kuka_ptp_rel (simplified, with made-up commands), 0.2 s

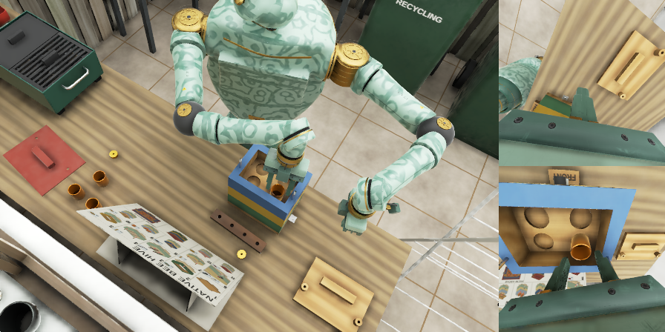R joints 99 -12 -74 81 119 -136 -37, 479 123 214, 26 -3 -97, 9 100 0, 47. L joints 105 59 -86 99 -128 117 88, 524 331 182, 0 0 -100, 100 -5 0, 0. Torso joints 227. Base. Camera 940 78 1175, -47 -5 -88, -22 97 7

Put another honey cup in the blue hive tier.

R: PTP_REL {A1 4.96, A2 -0.16, A3 0.83, A4 -1.73, A5 5.16, A6 -0.99, A7 0.27}
L: GRIP(0.5)
